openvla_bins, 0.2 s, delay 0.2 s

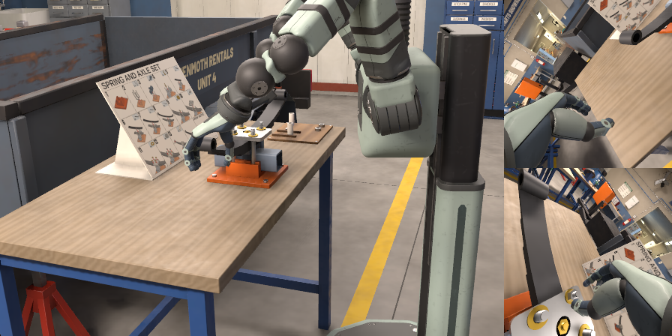R -51 -125 1609, 0 94 34, -100 3 -7, 16, tips 12 19 104, 13 59 105, 5 37 59, -8 33 54. L -74 -7 1180, 3 94 34, 94 9 -34, 40, tips 37 -22 103, 17 -75 105, 6 -75 107, -11 -74 102. Base. Camera 1388, -3 -94 -34

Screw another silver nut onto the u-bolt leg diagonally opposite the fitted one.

135 116 150 128 106 120 53 128 128 128 128 128 128 128 128 128 128 128 128 128 128 128 128 128 128 126 128 128 128 128 128 128 128 128 128 128 128 128 128 128 128
